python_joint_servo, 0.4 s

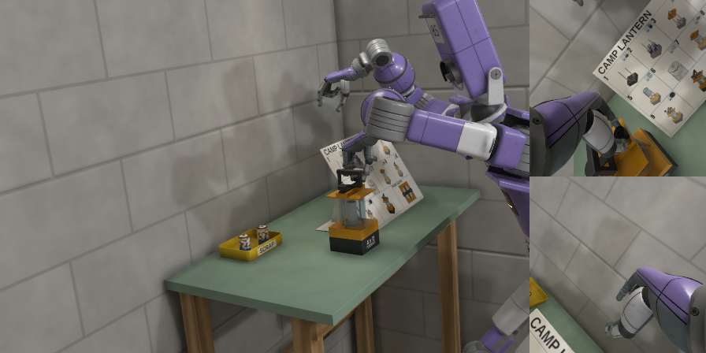R joints 113 79 -35 119 -115 98 -136, 465 -394 381, 32 -11 -94, 89 -30 34, 28, tips 16 17 124, 15 77 126, 6 44 74, -10 40 66. L joints 139 5 -91 110 70 -76 63, 418 -151 199, 13 14 -98, -72 69 0, 10, tips 16 -28 124, 16 -63 125, 6 -44 70, -10 -40 61. Torso joints 388. Base. Camera 588 1597 643, 5 -97 -23, -99 -3 -11
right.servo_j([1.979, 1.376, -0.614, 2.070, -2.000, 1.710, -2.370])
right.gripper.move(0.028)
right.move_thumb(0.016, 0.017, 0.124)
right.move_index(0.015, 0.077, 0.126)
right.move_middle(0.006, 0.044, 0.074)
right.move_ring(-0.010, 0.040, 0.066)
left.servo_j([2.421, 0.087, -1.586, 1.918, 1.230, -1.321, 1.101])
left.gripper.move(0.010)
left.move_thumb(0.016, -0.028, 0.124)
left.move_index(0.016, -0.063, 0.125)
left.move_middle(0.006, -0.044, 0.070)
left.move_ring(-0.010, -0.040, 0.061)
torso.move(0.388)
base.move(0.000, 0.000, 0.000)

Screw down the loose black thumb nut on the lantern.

right.servo_j([1.979, 1.375, -0.614, 2.070, -2.001, 1.712, -2.369])
left.servo_j([2.293, 0.241, -1.514, 1.872, 1.490, -1.014, 0.220])
left.gripper.move(0.000)
left.move_thumb(0.016, -0.038, 0.122)
left.move_index(0.017, -0.053, 0.122)
left.move_middle(0.006, -0.044, 0.067)
left.move_ring(-0.010, -0.041, 0.058)
